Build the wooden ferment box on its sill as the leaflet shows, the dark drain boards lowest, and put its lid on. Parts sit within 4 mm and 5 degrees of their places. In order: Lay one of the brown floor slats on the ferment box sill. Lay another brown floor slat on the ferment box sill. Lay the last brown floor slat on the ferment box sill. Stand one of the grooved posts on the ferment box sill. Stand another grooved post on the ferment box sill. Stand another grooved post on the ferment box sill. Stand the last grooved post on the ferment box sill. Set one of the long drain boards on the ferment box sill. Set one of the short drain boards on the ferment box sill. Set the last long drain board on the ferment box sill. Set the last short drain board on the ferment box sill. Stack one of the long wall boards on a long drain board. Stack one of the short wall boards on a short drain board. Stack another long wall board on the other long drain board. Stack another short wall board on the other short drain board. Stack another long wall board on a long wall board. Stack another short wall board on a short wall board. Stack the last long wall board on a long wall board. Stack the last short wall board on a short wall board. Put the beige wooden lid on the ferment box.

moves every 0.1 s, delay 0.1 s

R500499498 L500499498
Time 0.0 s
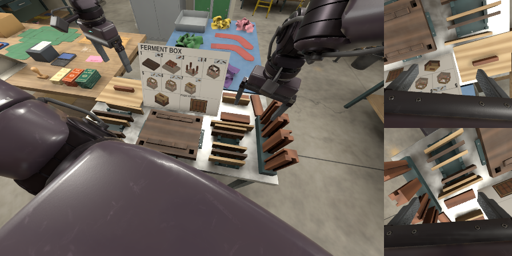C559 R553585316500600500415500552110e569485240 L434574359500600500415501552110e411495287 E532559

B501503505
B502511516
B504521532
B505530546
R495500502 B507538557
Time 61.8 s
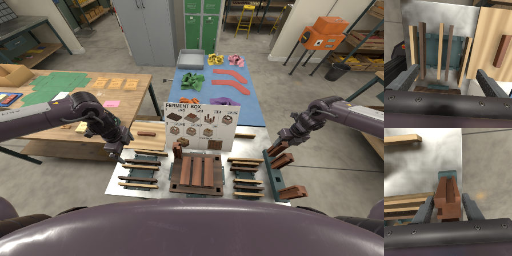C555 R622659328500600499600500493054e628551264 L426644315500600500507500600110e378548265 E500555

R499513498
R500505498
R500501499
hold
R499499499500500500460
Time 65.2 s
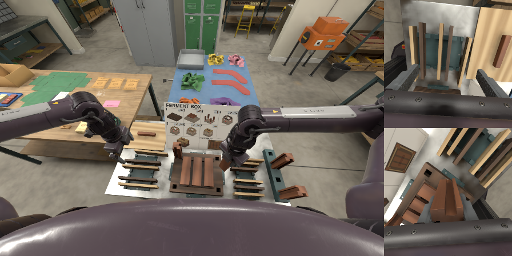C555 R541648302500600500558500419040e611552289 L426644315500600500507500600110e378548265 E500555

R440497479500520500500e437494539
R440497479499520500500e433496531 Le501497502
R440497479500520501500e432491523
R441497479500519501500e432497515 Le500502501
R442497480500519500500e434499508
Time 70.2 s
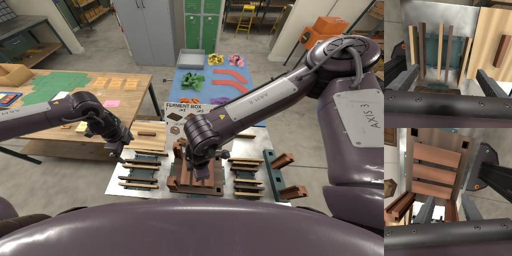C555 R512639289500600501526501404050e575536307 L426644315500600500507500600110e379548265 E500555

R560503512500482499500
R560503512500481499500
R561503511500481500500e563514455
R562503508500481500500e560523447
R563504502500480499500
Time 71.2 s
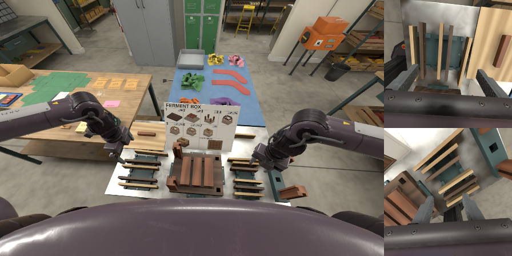C555 R579643294499600500585501447054e633550250 L426644315500600500507500600110e378548265 E500555

R554503471500480500500
R552503467500481499500
R548502468500482499500
R543501471500484499500
R532501479500488500500
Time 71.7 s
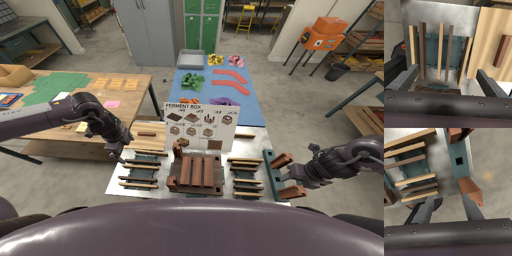C555 R608645279500600500598500480054e630558212 L426644315500600500507500600110e378548266 E500555

R518501487500492500500e499466494 Le502500501
R508500494
hold
hold
hold
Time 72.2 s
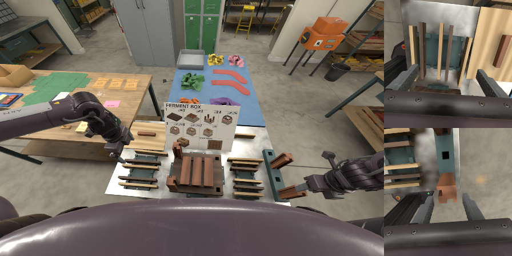C555 R618646272500600499600500493054e628549205 L426644315500600499507501600110e378548266 E500555

hold
hold
hold
R498500500
hold
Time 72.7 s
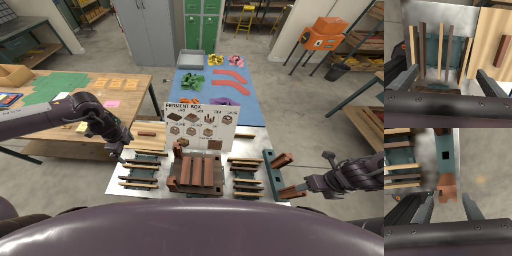C555 R618646273500600500600500493054e627549205 L426644315500600500507500600110e378548266 E500555

hold
hold
R499505498
R499512499
R500520499501499500500
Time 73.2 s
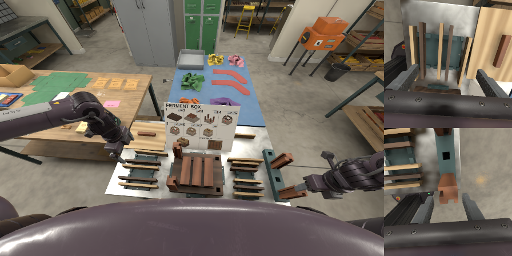C555 R618647273500600500600500493054e628549206 L426644315500600500507500600110e378548266 E500555

R500526500
R500528499
R500527499
R500521499e504505511
R499514499
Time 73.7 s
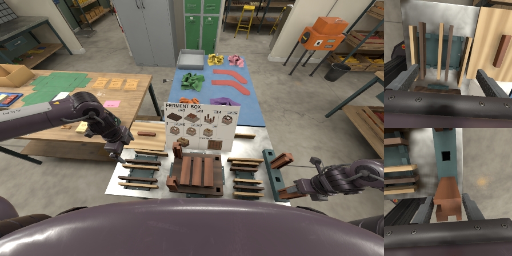C555 R618661273500600500600500494054e630550212 L426644315500600500507500600110e378548266 E500555

R499506499
R500501498
hold
R499499499500500499460
R499499499500500499460
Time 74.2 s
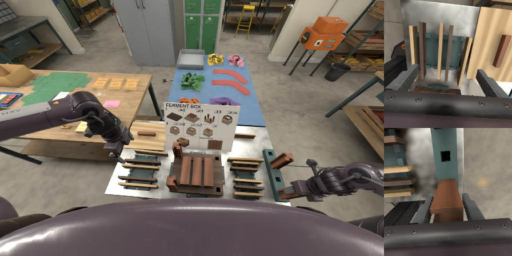C555 R618665273500600500600500494054e631550214 L426644315500600500507500600110e378548266 E500555

R499499499500500500460
hold
R500500499500500500460
hold
hold
hold
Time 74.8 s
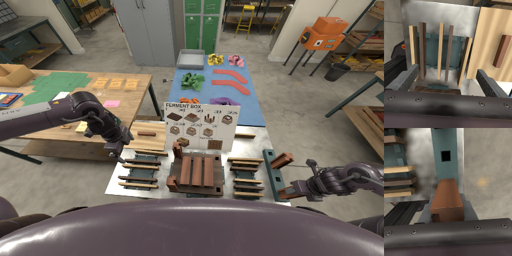C555 R618664273500600500600500494040e631550214 L426644315500600500507500600110e378548266 E500555

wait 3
R500492500
R500482500
R498469499
R496460500500502500500
R489466505500506500500e498503494
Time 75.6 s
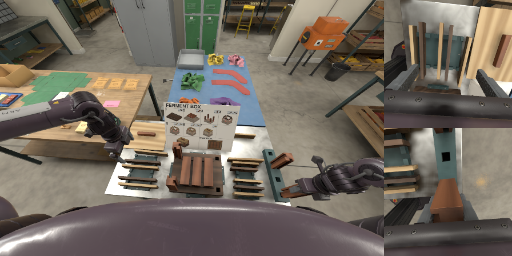C555 R617654273500600500600500493040e629549210 L426644315500600499507501600110e378547266 E500555

R479478511500511500500
R466491520500518500500
R455500528500524500500
R449503531500527500500
R447503529500528501500
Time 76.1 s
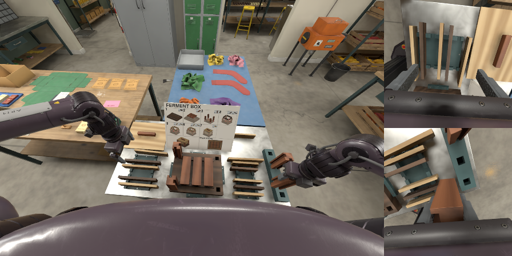C555 R600647284501600500593499462040e632551220 L426644315500600500507500600110e378548267 E500555

R446502523500529501500
R446502517500530500500
R446502509501530500500
R447502502501530500500e482506559
R447502494500530501500e476505557
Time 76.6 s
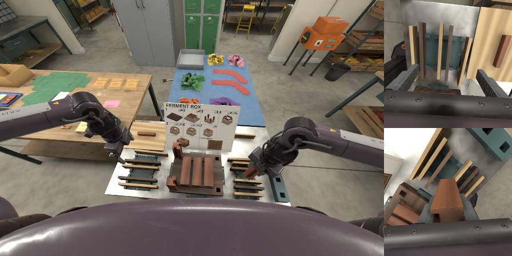C555 R571649293500600500558500419040e631556255 L426644315500600500507500600110e378548266 E500555

R448502487500530501500e473509552
R449503477500530500500e468508553
R452503471500529500500e458500555
R461502472500524500500e459498546
R471503476500518501500e464500532
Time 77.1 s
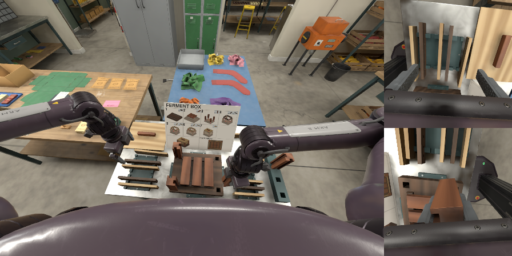C555 R543651283501600501508500400040e614558286 L426644315500600500507500600110e378548265 E500555

R484507484500511501500e476499519
R494510493500505500500
R500507498
R502502499
hold
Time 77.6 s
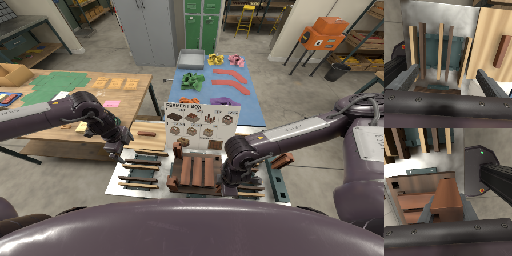C555 R537655278500600500493500400040e602559296 L426644315500600500507500600110e378547265 E500555

hold
hold
hold
hold
hold
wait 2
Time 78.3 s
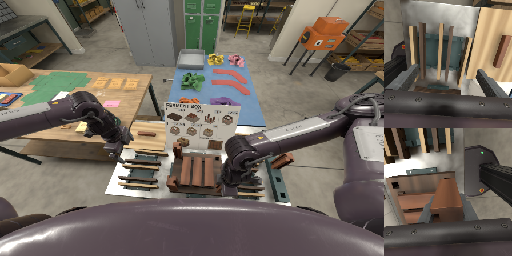C555 R537655278500600500493500400040e602559296 L426644315500600500507500600110e378547265 E500555

R502500499
hold
hold
hold
R501503499500501500500
R502507499
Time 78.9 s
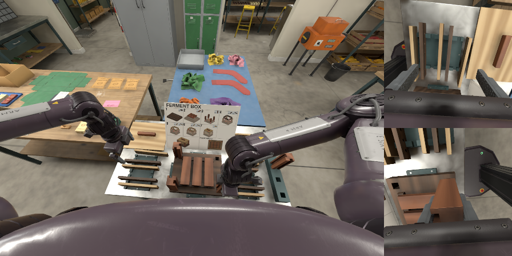C555 R537655278500600500493500400040e603559296 L426644315500600500507500600110e378547266 E500555

R501512499
R501517499500500501500
R502517498
R501514499500500500510
R500508499
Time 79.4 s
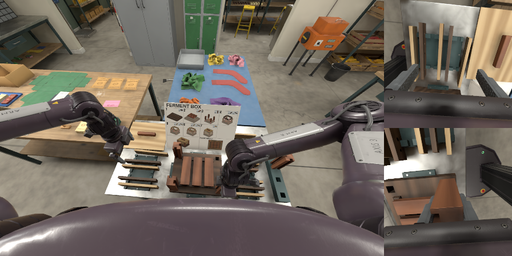C555 R538662278500600500493500400040e604564295 L426644315500600500507500600110e378547265 E500555

hold
hold
hold
hold
R501491499 L498505500501500500460
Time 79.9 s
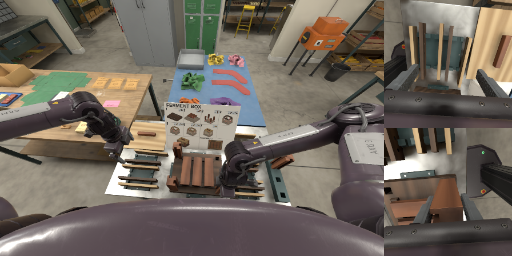C555 R537664278500600500493500400050e603565295 L426644315500600500507500600110e378547266 E500555

R501480499 L495513500501500500460
R500465500e503478502 L493526500500500500460
R500452503e503465503 L493538501
R502451514e504456499 L495544501500500500460
R503459525500500500504e508460493 L497542500500500500460
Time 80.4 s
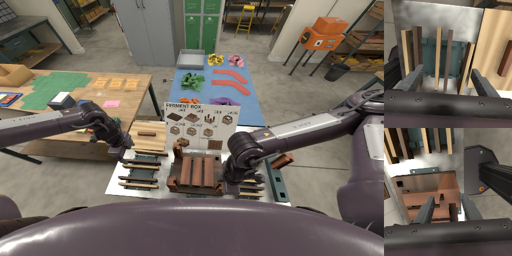C555 R537647280500600500493500400050e604556296 L423658316500600500507500600082e379551268 E500555

R506476540e509474490 L500531499501500500460
R510492551 L501518499501500500462
R522501552 L501507499
R536505548500500500500
R549506535
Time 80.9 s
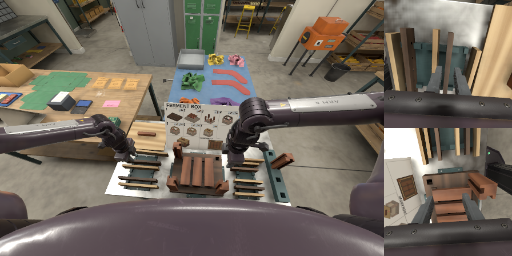C555 R545639304500600500493500400054e611544290 L422671316500600500507500600022e382556272 E500555

R558505520
R563505508e529503459
R564505500
R563504496
R563504495 L500500499
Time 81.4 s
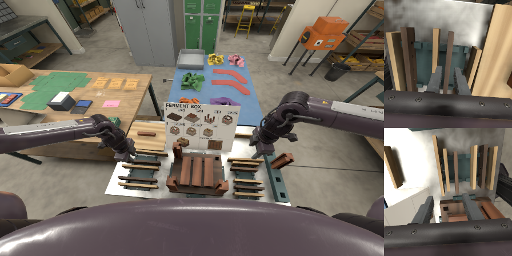C555 R577642312499600500493500400054e626546268 L422670316500600500507500600022e381555272 E500555

R563504495
R563504494
R560504495
R554504495
R539502496
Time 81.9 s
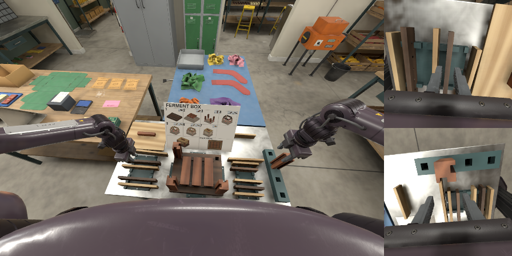C555 R612645310499600500492500400054e633552245 L422670316500600500507500600022e381556272 E500555

R523501497
R510500498
R502499499
hold
hold
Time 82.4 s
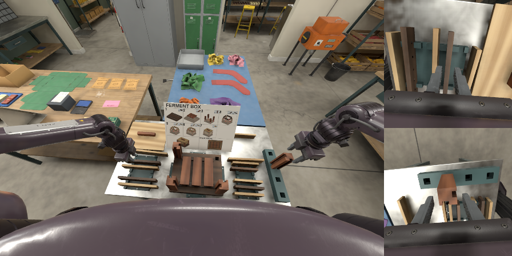C555 R621646309500600500493500400054e634553241 L422671316500600500507500600022e381556272 E500555

hold
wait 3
R498498499 L498500499
hold
R498499499
hold
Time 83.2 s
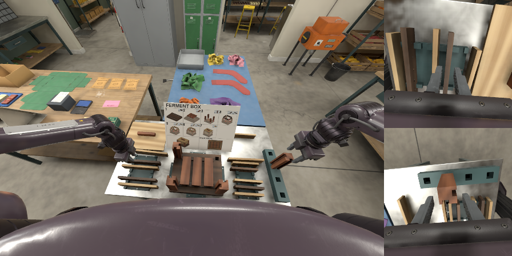C555 R621645309500600500493500400054e634553241 L422671316500600500507500600022e381556272 E500555

hold
R500505499
R499511500
R499519500
R499526499
